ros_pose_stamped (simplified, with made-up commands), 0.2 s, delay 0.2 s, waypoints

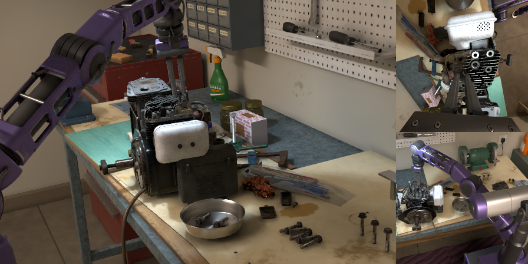R 584 392 266, 10 8 -99, -93 36 -6, 12. Camera 34 -1009 663, 37 87 -32, 91 -41 -7
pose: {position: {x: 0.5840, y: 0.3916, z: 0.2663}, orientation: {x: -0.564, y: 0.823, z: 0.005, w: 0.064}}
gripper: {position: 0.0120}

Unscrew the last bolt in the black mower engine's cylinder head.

pose: {position: {x: 0.5850, y: 0.3920, z: 0.2659}, orientation: {x: -0.878, y: 0.473, z: -0.028, w: 0.060}}
gripper: {position: 0.0001}
